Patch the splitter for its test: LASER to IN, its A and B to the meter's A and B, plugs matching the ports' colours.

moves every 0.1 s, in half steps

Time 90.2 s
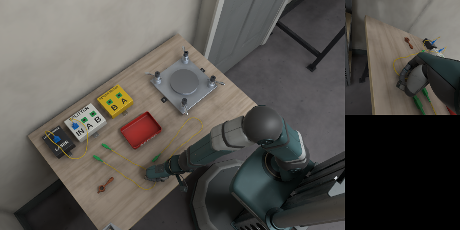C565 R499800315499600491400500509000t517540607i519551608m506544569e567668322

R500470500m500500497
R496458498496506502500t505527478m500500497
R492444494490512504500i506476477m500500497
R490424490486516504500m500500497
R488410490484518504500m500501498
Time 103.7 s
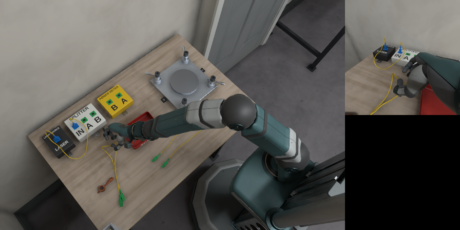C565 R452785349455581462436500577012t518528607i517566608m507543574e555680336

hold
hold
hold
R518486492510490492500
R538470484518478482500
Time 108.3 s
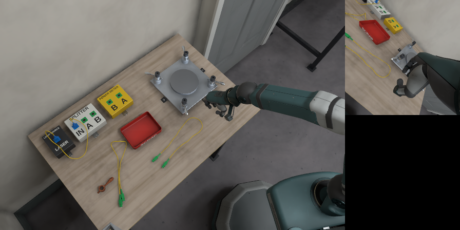C565 R559763379511599487430517569012t518528607i517566608m507543574e632660317

R500500500 B500500473
B500500487
R498500498 B504500501
B515500515
R500500502 B529501530
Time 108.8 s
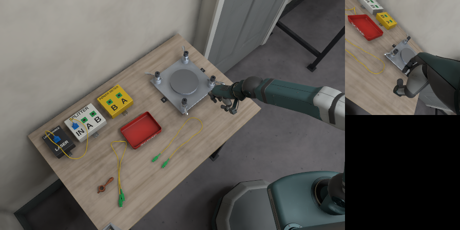C565 R562762384510599487432516571012t518528607i517566608m507543574e633660320

R498502504 B542502543
B552502552
B558503557
B561503561
B558503558
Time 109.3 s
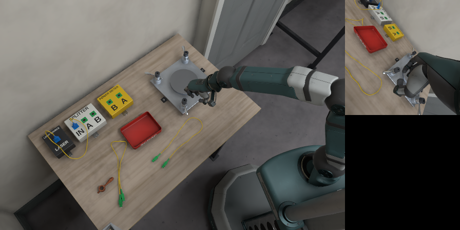C565 R537763390513599489419517557012t518528607i517566608m507543574e619660341

B552503551
B542502542
B530501529
B516501515
R504498500
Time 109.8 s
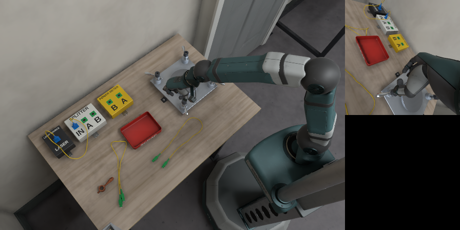C565 R519763392514599490412517545012t518528607i517566608m507543574e608660355

hold
hold
hold
hold
hold
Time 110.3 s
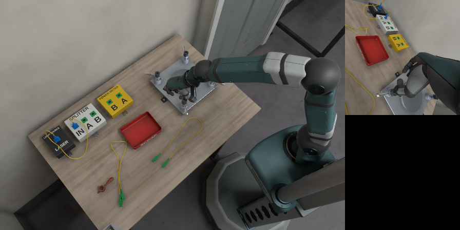C565 R520763392514599491412517545012t518528607i517566608m507543574e608660355

R482508468498498502500 B500500500
R461516434494496504500
R445522405492496506500
R435524391490496508500
R433526383490496508500
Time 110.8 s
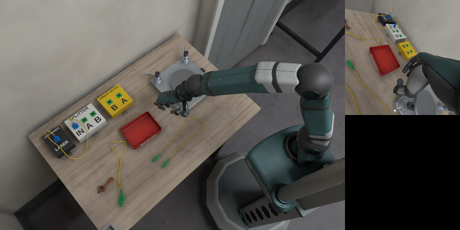C565 R509767374511598486411516542012t518528607i517566608m507543574e602663351

R431526381490496508500
R431526379488498508500
R431526379488500508500
R431528379486500508500
R431528379486500506500
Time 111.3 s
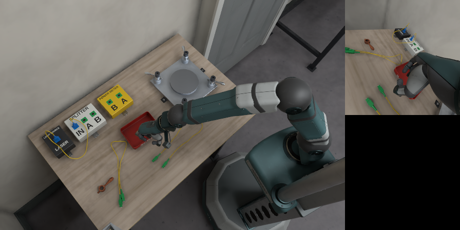C565 R491774344505597476409515538012t518528607i517566608m507543574e589670343

R431526381486500506500
R431526381486502506500
R433526381486502506500
R435528385486502504500
R447534405488504504500
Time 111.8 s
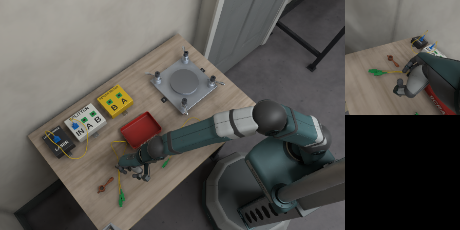C565 R473781313502593464409516538012t518528607i517566608m507543574e575683332

R461544430490504504500
R478552462
R492554486
R500534498
hold
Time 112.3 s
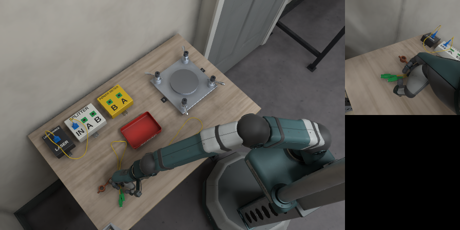C565 R467793303500592460409517538012t518528607i517566608m507543574e568693328

R500500500500500500500
hold
R500500500
hold
hold
hold
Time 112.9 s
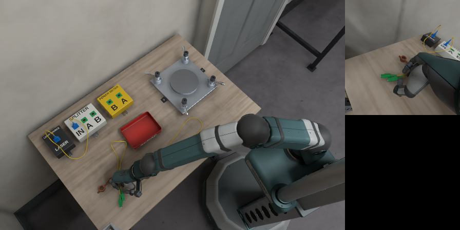C565 R467793303500592460409517538012t518528607i517566608m507543574e568693328

R496506478500496500500
R492512454500492502500
R491518446500492502500
R490520456500492500500
R494524472
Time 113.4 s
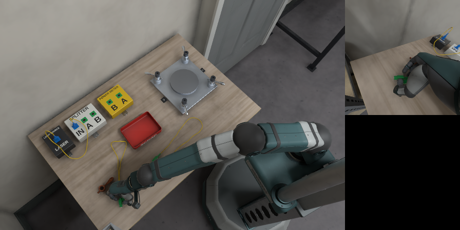C565 R465797292502592461407516532012t518528607i517566608m507543574e566698323

R498524488
R500518506
R498510516500502502500
R500504514
R500502506500502500500
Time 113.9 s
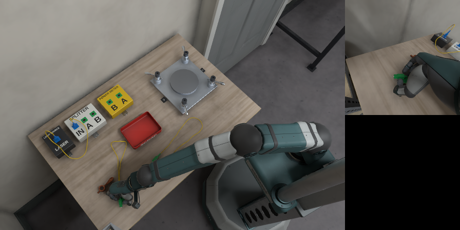C565 R465801294501592461407516533012t518528607i517566608m507543574e565701323

hold
Rt500503500i501495500
hold
Rt500503500i501495500
Rt500503500i500495500
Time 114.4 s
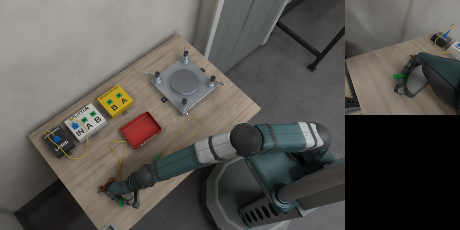C565 R465801294502592460407516534007t518531607i518561608m507543574e565701323

Ri500495500
Rt500498500i500499500
Rt500503497i501496497m500500499
Rt500506496i501494496m500500497
R500496500t501509496i502492496
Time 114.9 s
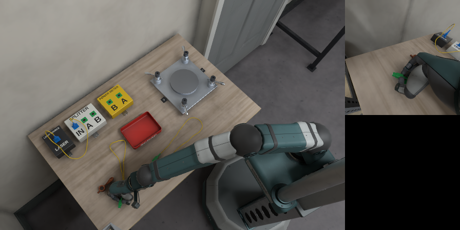C565 R465801294502592460407516534002t518534605i519557607m507543572e565701323

R500476500i501493497m500500497
R500456500i501492497m500500497
R502446500t500508497m500500497
R502452500i502491496m500500497
R500470500i502491495m500500497
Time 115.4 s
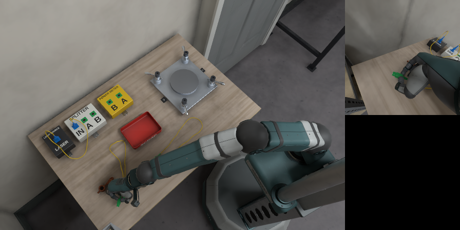C565 R465790294501592460407516534001t518534606i519556608m507544567e568696324

R500490500t500509496i502490495m500500497
R500498500t500510495i501490494m500500497
hold
Ri503489494m500501498
R500494500i502489493
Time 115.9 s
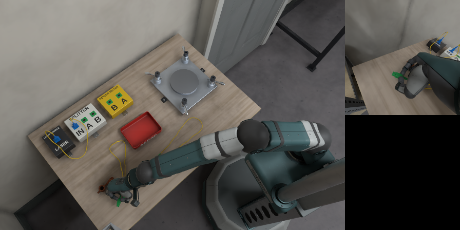C565 R465790294502592460407516534001t518534606i523555608m507544564e568695324

R498466504502498502500
R494438514506494506500t502512494i496489493
R480438544516480516500
R463454572530468526500
R455472588538462532500t503513493i499487492
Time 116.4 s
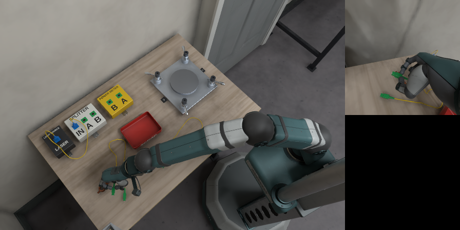C565 R459777306494597475402498518001t517534606i522555608m507545563e570690328

R455480590544462534500t503515492i499486490
R455484592548464534500t504517491i501484489
R455488592550466533500t503518489i503483488
R455488590552470531500
R457488590554472531500
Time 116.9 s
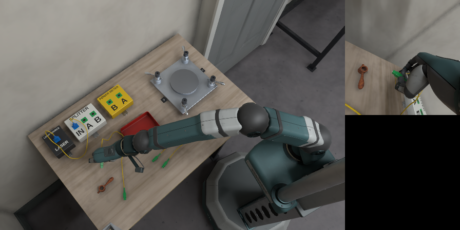C565 R446773331467593513407470478001t519534607i519556608m507545563e568692336

R457488590558474531500
R457490590560476529500
R457490588562480527500
R457492588562484525500
R457494588562486523500
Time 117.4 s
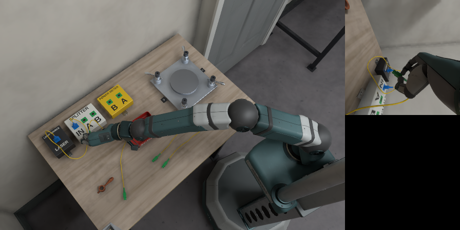C565 R433769355441564549422471444001t519534607i519556608m507545563e564699343

R457496586562490523500
R461498578556494519500
R467502568544498514500
R471512558526502508500
R473520550510504502500
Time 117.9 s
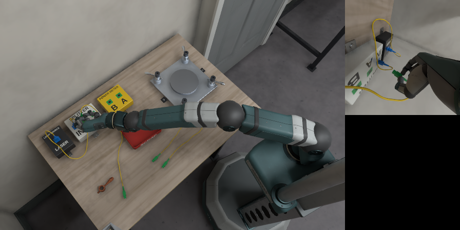C565 R423770374433534566427486433001t519534607i519556608m507545563e559715349

R482526534
R490526520500502502500
R496516508
R500506502500500500500
hold
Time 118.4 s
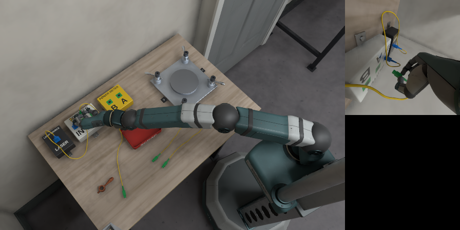C565 R421774378434534567426486434001t519534607i519556608m507545563e557723351

hold
hold
hold
R500498500
hold
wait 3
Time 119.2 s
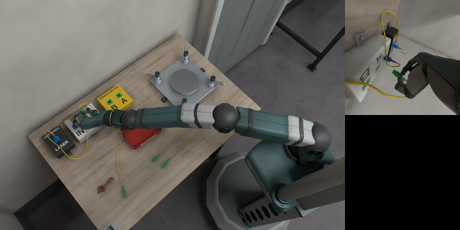C565 R421774378434534567426486434001t519534607i519556608m507545563e557723351

R504500498498500500500
R522502488482502496500
R542504476466506492500
R560508465450510487500
R572512459440514485500
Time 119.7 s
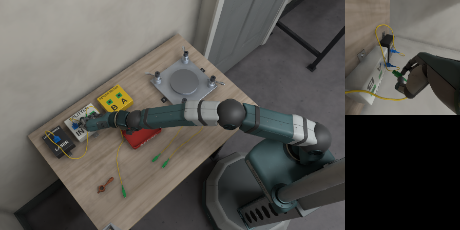C565 R429776373439551560422476442001t519534607i519556608m507545563e560711350

R576512459438518483500
R578514459438520481500
R578516457438524479500
R578516455438526479500
R578516457440528479500
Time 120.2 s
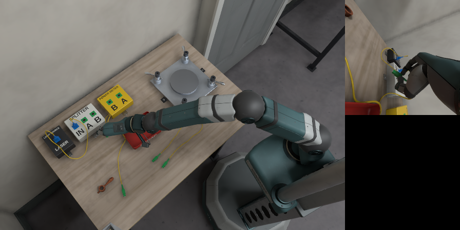C565 R450781361459586530409465476001t519534607i519556608m507545563e569692347

R578518457442532479500
R578518457442534479500
R580520457446536477500
R580520457448538477500
R576522455450538477500
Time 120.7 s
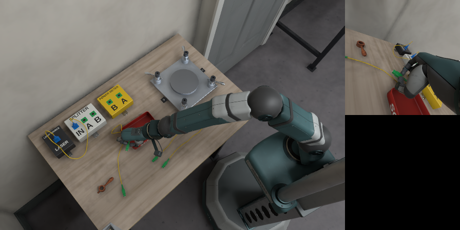C565 R473786348480598491404482521001t519534607i519556608m507545563e577681344

R562526455460532480500
R542532454470524484500t502518490i504483487
R516540454482510490500
R494544456494500496500
R484540460498494500500
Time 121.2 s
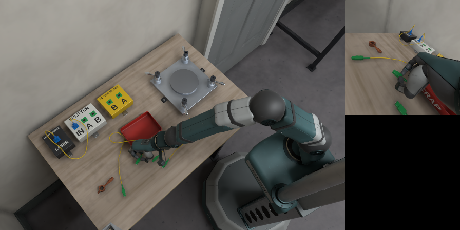C565 R482795335488595472408500540001t519534607i519556608m507545563e576682340

R484532462500494500500
R484524466500494500500
R486518470500494500500t501514493i503486491
R492512480t500505498i501495497
Rt500499500i500501500
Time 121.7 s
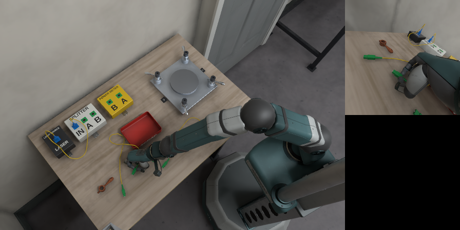C565 R478801327489595471406500535001t519534607i519556608m507545563e571687337

R500504498t500497500i499503500
Rt500495500i499505500
Rt499490501i499512499m500499505
Rt499494501i499510500m500500506
Rt499498500i499506500m500500506
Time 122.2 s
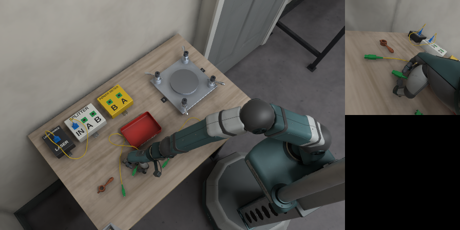C565 R478802327489595471406500535015t518525607i517566608m507544567e571688337

Rt499501499i500501500m500500506
Rm500499505
Rt499501499
hold
hold
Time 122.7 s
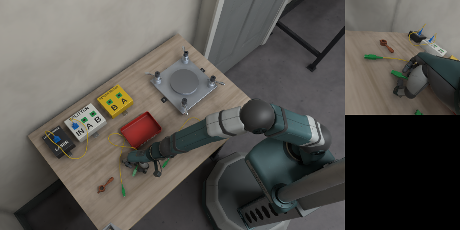C565 R478802327489595471406500535014t517526606i517568608m507543573e571688337

hold
hold
hold
Rm500500501
hold
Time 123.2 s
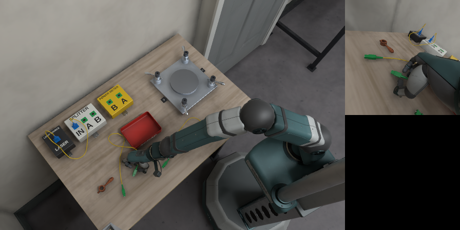C565 R478802327489595471406500535014t517527606i517568608m507543574e571688337

hold
hold
hold
hold
hold
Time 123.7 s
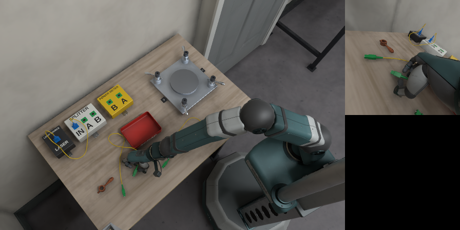C565 R478802327489595471406500535013t517527606i517568608m507543574e571688337

hold
hold
hold
hold
R502484500500500502500
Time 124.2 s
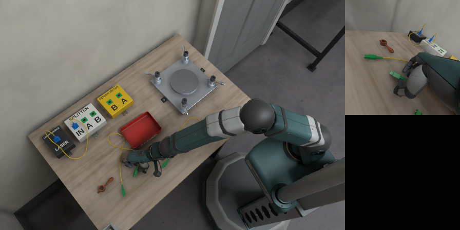C565 R478802327489595471406500535013t517527606i517568608m507543574e571688337

R504470498500498506500t500502499i500497499m500500499
R510472490502496516500t501502500i500497500m499500500
R516484482502494526500i500498500m500500499
R518496482500496528500m500501500
R514504486500496522500t500501500i500498500
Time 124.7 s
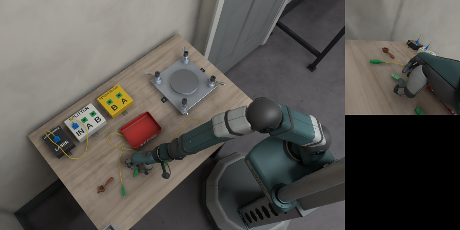C565 R480796324475592471407485532010t518529606i517565607m506543574e575683336

R508514492500498512500t500499500i500500501m500500501
R502518496t500501499i500498499m499500500
R496514500498502498500t500500501i500501500
R490504504498502494500i500500499
R486500506496504490500t500500501i500500501
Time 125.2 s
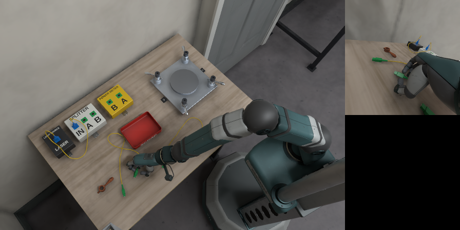C565 R480800323472591470407482532010t518529606i518565607m506544574e573686335

R486498506496506488500m501500501
R488500504496506488500
R490502504496504490500
R494506504
R498510502
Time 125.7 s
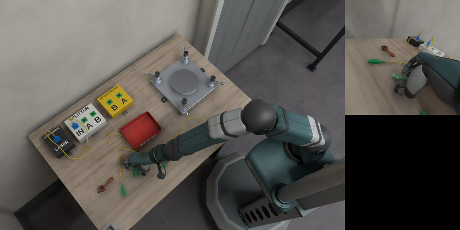C565 R477800324479593468407491536009t518529607i518564608m507544575e572687336

hold
hold
R500500500
Rt500505500i501494500
hold
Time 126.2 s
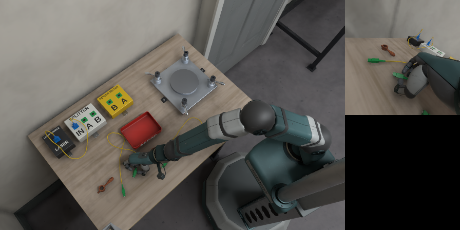C565 R477801324479593468407491536008t518530607i518563608m507544575e571688336

Ri501494500
Ri500494500
Rt500499499i500498498m500500499
Rt500501498i500497497m500500497
Rt501504497i501496496
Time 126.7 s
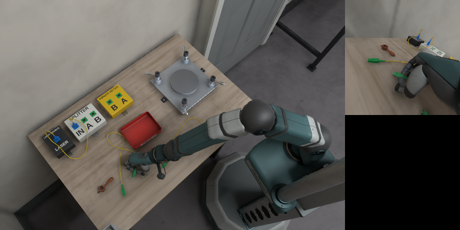C565 R477801324479593468407491536003t517532606i518558608m507544574e571688336

Rm500500497
Rt501505498i501494498m500500497
Rm500500497
Rm500500497
Rt500504498m500500497
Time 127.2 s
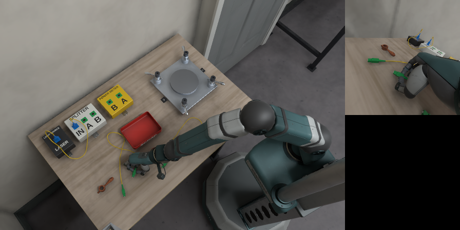C565 R477801324479593468407491536001t518534606i518557608m507544569e571688336

hold
Rm500500497
hold
R500488500t500508496i502490494m500501498
R500468500t501514493i503485490
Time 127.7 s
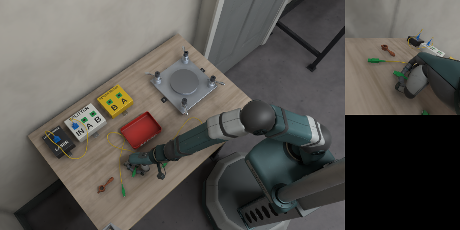C565 R477800324479593468407491536001t518535605i518557608m507544565e572687336

R502452500t501515492i503484489m500501499
R502446500t502516492i504483489m500500499
R500458500
R500480500m500500499
Rt501512495i503486491m500500499
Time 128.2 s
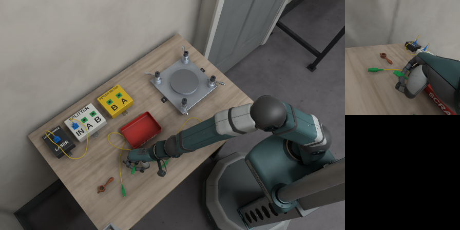C565 R477790324479592468407491536000t518536605i518556608m507545564e577681336

Rt501511496i503487492
hold
R500510500500500498500
R500526500502498496500
R500538500502498494500
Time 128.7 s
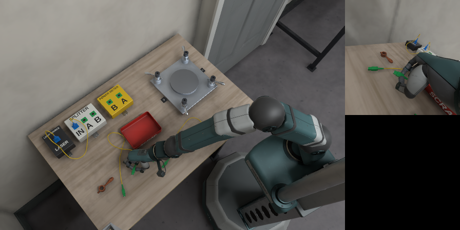C565 R477793324480593469407492536000t517535605i518556609m507545563e575682336

R500540500502498494500
R500536502
R500526502
R500516500t501506498i502493496
Rt500500499i500499500
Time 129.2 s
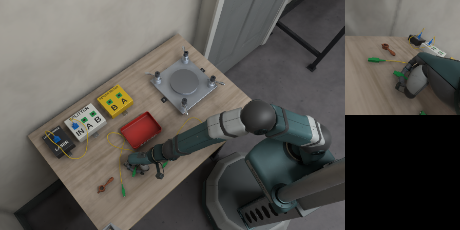C565 R477801324483594470406495535000t518535606i518556609m507545563e572687336

Rt500498500i500502500
Rt500497500i499503499
Rt500497500
hold
R500500500498502500500t500501500i500502500m500499503
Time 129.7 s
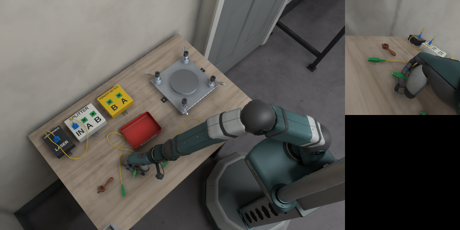C565 R477801324483594470406494535006t517531606i518560608m507545563e572687336

R500502500496504500500m500499507
R500504498494506500500m500498507
R500506498494506500500m499500506
R500504498496504500500
R500500500498502500500t500500501m500501503
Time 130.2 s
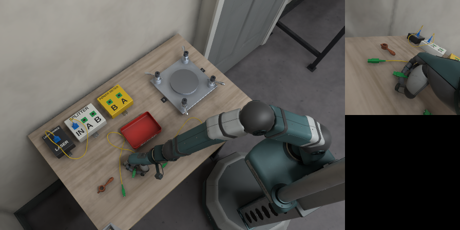C565 R477802324482592466408496539004t517533606i518562608m506543571e571688336

Rm500500502
hold
Rt500504500i500494499m500500502
hold
Rt500504500i501494500
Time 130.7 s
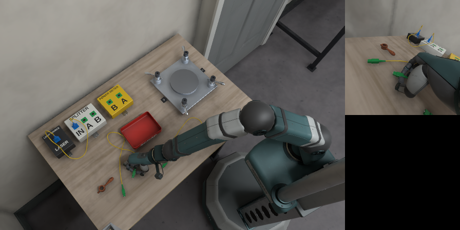C565 R477802324482592466408496539001t518535606i518559608m506543574e571688336

Rt500502499i500497498
R500502500t501508495i502491494m500500497
Rt502515490i503486489
R500496500t502516490i504485489m500500497
R500478500t501512494i502487492m500500497
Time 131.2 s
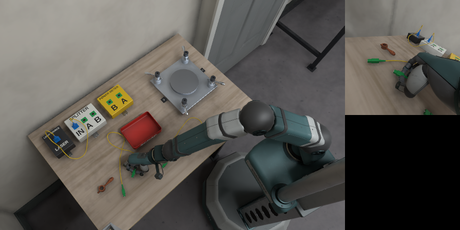C565 R477802324482592466408496539000t518537605i519557607m506543571e571688336

R500458500t500507497i501491496m500500497
R502448500t500506498i501493497m500500497
R502450500m500500497
R500468500m500500497
hold
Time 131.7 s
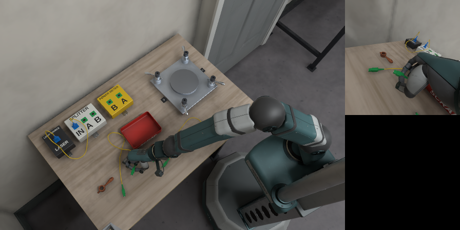C565 R477791324482592466408496539000t518536606i519558608m506544567e576681336

Ri501492496m500500497
hold
R500504500t501506497i501493496m500501498
R498522496496502498500t500504498i500494497m500501498
R498542494494506496500t500503499i500495498
